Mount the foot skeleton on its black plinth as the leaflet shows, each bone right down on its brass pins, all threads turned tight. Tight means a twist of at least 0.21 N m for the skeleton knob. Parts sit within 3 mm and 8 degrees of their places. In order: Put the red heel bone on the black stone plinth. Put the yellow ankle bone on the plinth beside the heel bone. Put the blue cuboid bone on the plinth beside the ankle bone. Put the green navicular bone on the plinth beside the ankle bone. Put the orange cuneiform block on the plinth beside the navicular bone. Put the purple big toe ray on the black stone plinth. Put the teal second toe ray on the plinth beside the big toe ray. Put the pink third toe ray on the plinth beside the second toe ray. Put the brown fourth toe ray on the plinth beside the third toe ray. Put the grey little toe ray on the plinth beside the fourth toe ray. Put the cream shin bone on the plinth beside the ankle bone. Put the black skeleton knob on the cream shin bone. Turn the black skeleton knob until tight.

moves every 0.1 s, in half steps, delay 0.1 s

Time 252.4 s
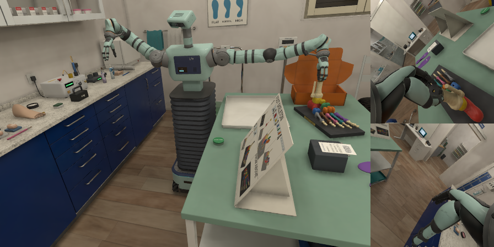C526 R383549607500600500473500404081t513490603i518589604m503590605e388524701 L682593559500600500514500599024t515479604i518443605m504442605e632567622

hold
Lt497489498i500505499m500502500
Lt499496500i500502500m500501500
Lt501500500i500499500m500499500
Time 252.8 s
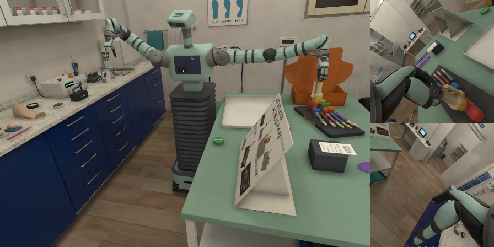C526 R383549607500600500473500404081t513490603i518589604m503590605e388524701 L682593559500600500514500599024t514479604i518443605m504442605e632568622

Lt501501500i500498500
L500498502t500501500i500497500m500498500
Lt500501500i500497500m500497500
Lt499502499i500497500m500496500
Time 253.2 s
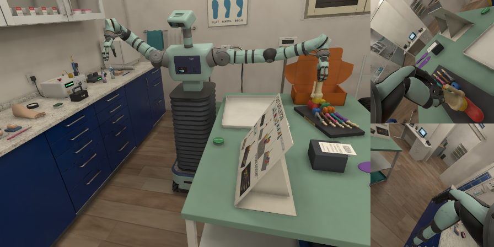C526 R383549607500600500473500404081t513490603i518589604m503590605e388524701 L682593558500600500514500599029t515482605i518440605m504440605e632567622

Lt499502499
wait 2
Lt499501500i500499500
hold
L500496502500494500500
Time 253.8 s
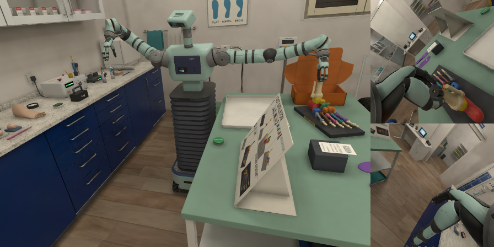C526 R383549607500600500473500404081t513490603i518589604m503590605e388524701 L683593558500600500514500599034t514484604i518438605m504437605e632568622

L500496502500470500500
L500496502498442500500i499499500
L499496504498418500500
L497496503498406500500t499501500
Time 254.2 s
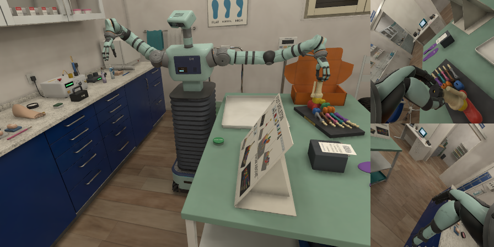C526 R383548607500600500473500404081t513490603i518589604m503590605e388524701 L683593558500600500483500598035t514484604i518437605m504437605e634573629

L498496502498402502500
L498496500498400502500
L498496498500398502500
L498496498500400502500
